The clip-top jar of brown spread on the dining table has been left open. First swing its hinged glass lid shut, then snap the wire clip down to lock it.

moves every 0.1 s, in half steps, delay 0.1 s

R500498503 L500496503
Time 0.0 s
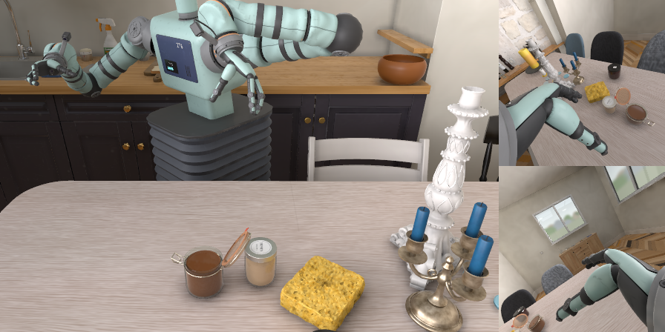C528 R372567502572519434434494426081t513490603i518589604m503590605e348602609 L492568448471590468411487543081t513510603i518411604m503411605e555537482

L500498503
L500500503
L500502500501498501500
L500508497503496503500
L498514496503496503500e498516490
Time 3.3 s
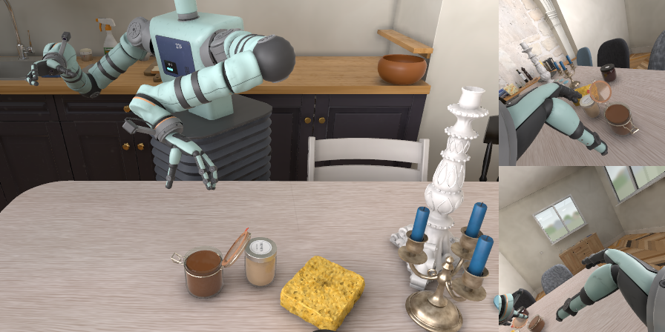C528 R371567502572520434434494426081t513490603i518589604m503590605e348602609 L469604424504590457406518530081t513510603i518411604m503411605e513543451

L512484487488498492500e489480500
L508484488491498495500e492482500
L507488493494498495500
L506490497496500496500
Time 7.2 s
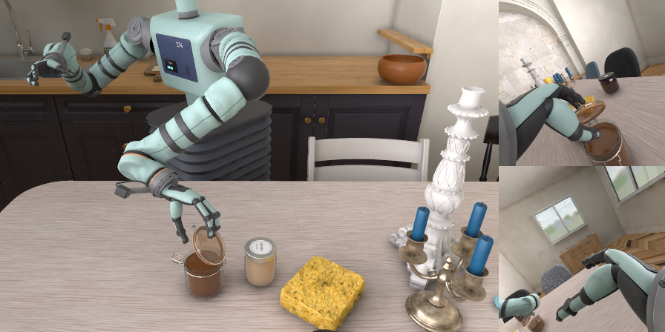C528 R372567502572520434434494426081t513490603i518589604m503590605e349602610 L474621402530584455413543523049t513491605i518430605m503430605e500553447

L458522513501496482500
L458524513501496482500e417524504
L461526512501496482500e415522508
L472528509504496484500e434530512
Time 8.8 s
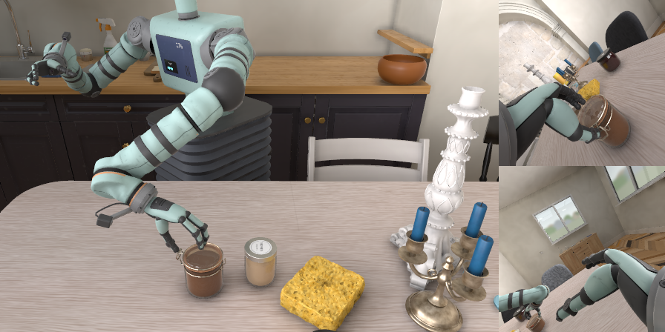C528 R372567502572520434434494426081t513490603i518589604m503590605e348602609 L470627403536593490410538524049t513492605i518430605m503430605e487559446

hold
Lt500497500i500503500m500503500
L496500504501500499500t500492500i500508500m500508500
L490504505504498498500t500488500i500512500m500512500
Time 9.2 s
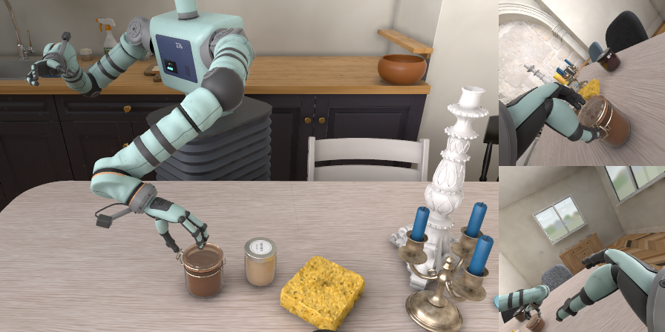C528 R372567502572520434434494426081t513490603i518589604m503590605e348602609 L469627403537592490411538524047t513491605i518431605m504431605e487559446

L490504505t500495500i500503500m500501500
R500498503 L493502504t500496499i500501499m500498499
L496498504500500503500t500492499i500505499m500502500
L497498503500500506500t500491498i500507499m500506499
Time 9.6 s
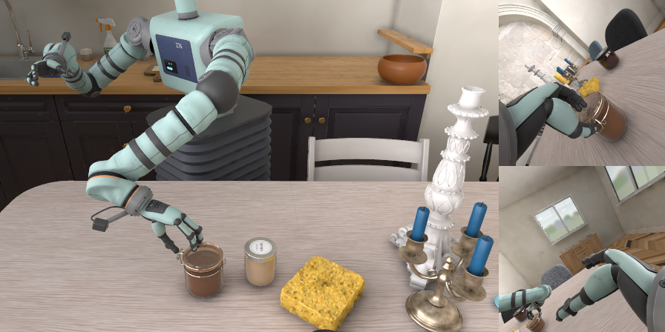C528 R371567502572520434434494426081t513490603i518589604m503590605e348602610 L467629404537592492411538524033t513482604i518438605m503436605e485560447

L500498503502500507500t500501500i500500501m500501500
L503498503503500511500t500502501i500500501m500503501
L504500501505500518500t500496500i500502500m500501500
L504504501505500521500t500493499i500505499
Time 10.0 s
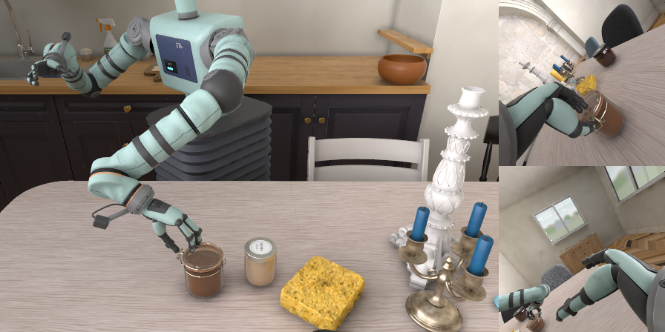C528 R371567502572519434434494426081t513490603i518589604m503590605e348602610 L467629404530595494408531525026t513480604i518441606m504440605e487560446

L504512501503500514500t500501500i500501500m500501500
L504522501
Lt500505501
Lt500502501
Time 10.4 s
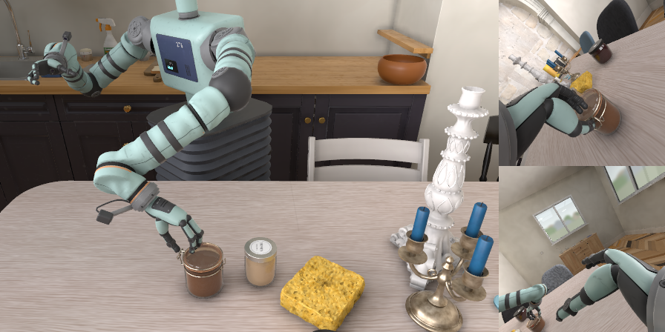C528 R371567503572519434434494426081t513490603i518589604m503590605e348602610 L467629404523597494406524525024t513478604i518442605m504441605e491560446

hold
L504522501m500502501
Lt501493500
Lt503478496
hold
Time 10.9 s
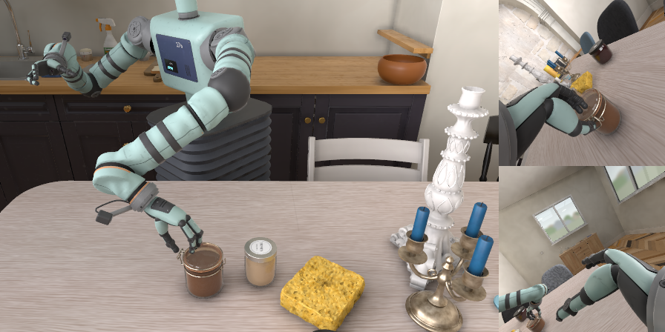C528 R371567503572519434434494426081t513490603i518589604m503590605e348602609 L467629404524597494406525525025t513479605i518441605m503441605e490560446

Lt503475492
Lt504470488
Lt504467484
L513522498503500503500t505467481
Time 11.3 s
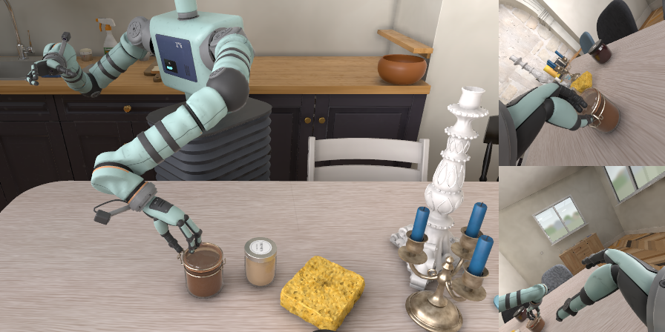C528 R371567503572519434433494426081t513490603i518589604m503590605e348602609 L466629404524597495406524525015t514466604i518438606m503437606e490560446

Lt505469479
Lt504472480
L508522500t500503501
Lt499513507
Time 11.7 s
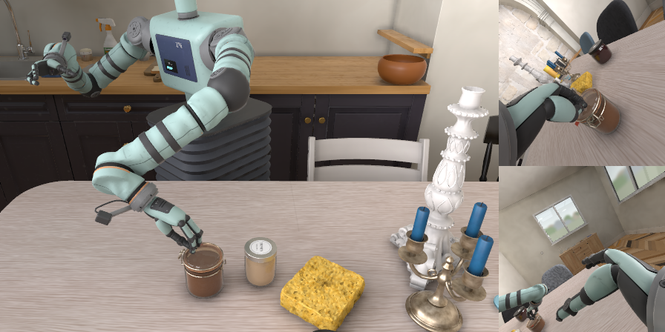C528 R372567503572519434434494425081t513490603i518589604m503590605e348602609 L467630404524597495407525526000t516441592i518438606m503441604e491560446

Lt499515508
L504522501t499512506
Lt500505502i500504500m500501501
L501516501502500504500t500497498i500501500
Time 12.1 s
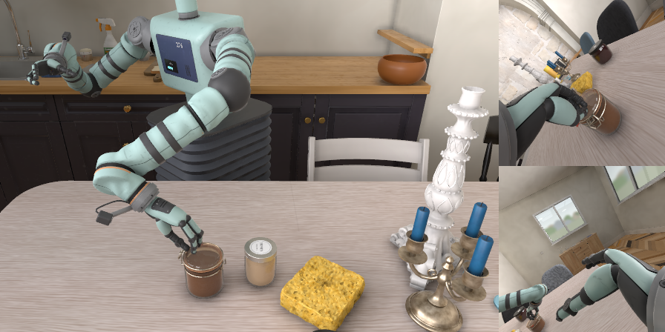C528 R371567503572519434434494426081t513490603i518589604m503590605e348602609 L467630404524597495407525526001t515454599i518438606m503442604e491560446

L500508500500500506500t501494497i500499500m500499500
L497496500497500506500t500496498i500499500m500499500
L497478503493504504500t500499499i500498500m500498500
L500450511493514502500t500502500i500497500m500497500
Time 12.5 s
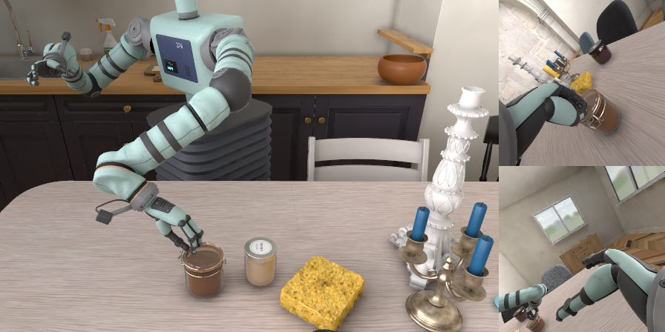C528 R371567502572519434434494426081t513490603i518589604m503590605e348602609 L467629403523597493406524525000t516450597i518437606m503441604e491559446

L501428523494522497500t498521505i500493499m500492500
L504414540497530494500t498532507i500489500m500487501
L507408554500534492500t498536506i500485500m500483501
L509416561500534492500t498532503i500484499m500482500
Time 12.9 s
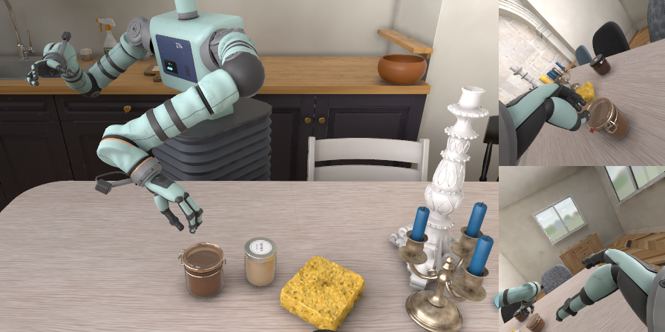C528 R372567502572519434434494426081t513490603i518589604m503590605e348602610 L467616408522596485412526539022t514466602i518430606m503433605e500549447

L509430561501530493500t499527501i500486499m500483500
L506450547503522494500t499523499
L505470530503512494500t500515498i500495499
L503486514501506496500
